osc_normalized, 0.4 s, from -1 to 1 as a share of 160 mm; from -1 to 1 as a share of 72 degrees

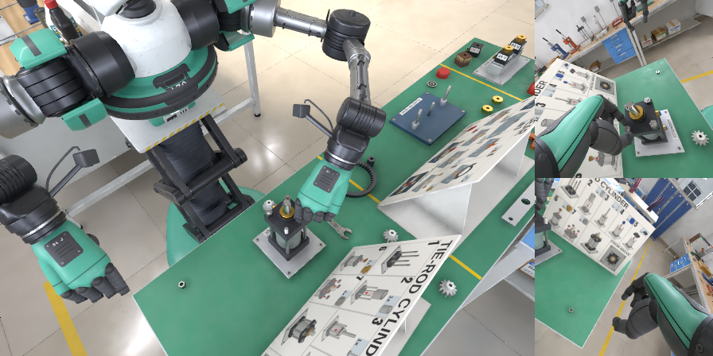R 416 -319 214, -2 0 -100, 100 8 -2, 21, tips 15 21 124, 15 72 125, 6 43 74, -10 40 66, -21 39 59. L 518 28 153, -13 -5 -99, -29 96 -1, 5, tips 16 -33 124, 16 -62 125, 7 -45 62, -10 -41 56, -22 -42 51. Base. Camera 756 -223 733, -50 34 -80, 65 76 -8

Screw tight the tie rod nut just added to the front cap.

[0.000, 0.000, 0.000, 0.000, 0.000, 0.000, 0.55, 0.000, 0.000, 0.000, 0.000, 0.000, 0.000, 0.000, 0.000, 0.000, 0.000, 0.000, 0.000, 0.000, 0.000, 0.000, 0.000, 0.000, 0.000, 0.000, 0.000, 0.000, 0.82, -0.004, 0.016, 0.004, -0.006, 0.008, 0.000, 0.000, 0.003, 0.027, 0.001, 0.005, 0.035, 0.001, 0.010, 0.029, 0.000, 0.000, 0.000]
